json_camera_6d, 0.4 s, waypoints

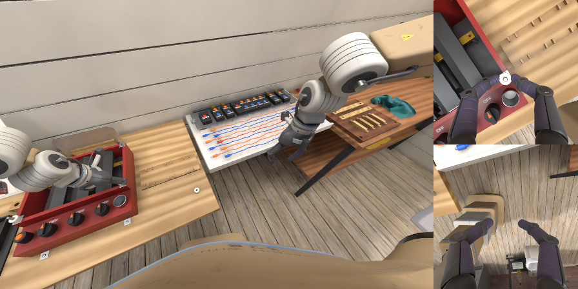R 220 50 487, 0 64 77, 99 -11 10, 45, tips 0 -31 146, 0 30 146. L -358 134 528, 4 33 94, 99 10 -8, 16, tips 0 16 146, 0 -16 146. Base. Camera 1456, 0 -64 -77
{"right": {"position": [0.220, 0.050, 0.487], "rotation": [-0.144, -0.760, 0.634, 0.990, -0.107, 0.095], "gripper": 0.045, "thumb": [0.000, -0.031, 0.146], "index": [0.000, 0.030, 0.146]}, "left": {"position": [-0.358, 0.134, 0.528], "rotation": [0.115, -0.939, 0.325, 0.992, 0.095, -0.077], "gripper": 0.016, "thumb": [0.000, 0.016, 0.146], "index": [0.000, -0.016, 0.146]}, "base": [0.000, 0.000, 0.000]}

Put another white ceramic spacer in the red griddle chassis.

{"right": {"position": [0.220, 0.050, 0.487], "rotation": [-0.144, -0.760, 0.634, 0.990, -0.107, 0.096], "gripper": 0.045, "thumb": [0.000, -0.031, 0.146], "index": [0.000, 0.030, 0.147]}, "left": {"position": [-0.357, 0.141, 0.536], "rotation": [0.116, -0.939, 0.325, 0.992, 0.095, -0.077], "gripper": 0.001, "thumb": [0.000, 0.008, 0.143], "index": [0.000, -0.005, 0.142]}, "base": [0.000, 0.000, 0.000]}
